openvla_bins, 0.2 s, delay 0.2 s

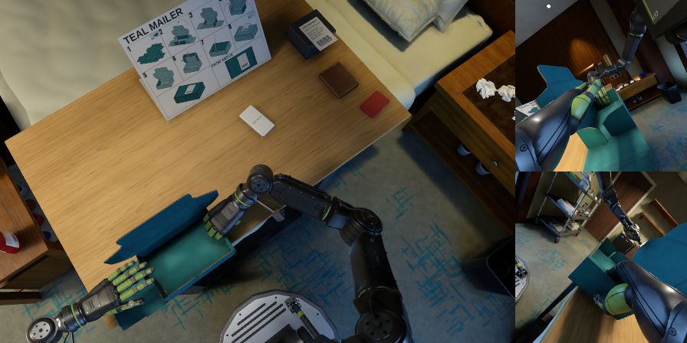R -104 177 1093, -25 46 85, -69 53 -49, 4, tips 16 39 123, 20 59 125, 5 57 125, -12 58 120, -27 63 109. L -316 324 991, 58 1 82, -62 65 43, 29, tips 55 -104 75, 27 -143 97, 5 -154 102, -18 -145 98, -40 -123 85. Base. Camera 1125, 1 -30 -95

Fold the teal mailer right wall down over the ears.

128 129 129 128 128 128 0 128 128 128 128 128 128 128 128 128 128 128 128 128 128 128 128 128 128 128 128 128 79 128 128 128 128 128 128 128 128 128 128 128 128 128 128 128 128 128 128
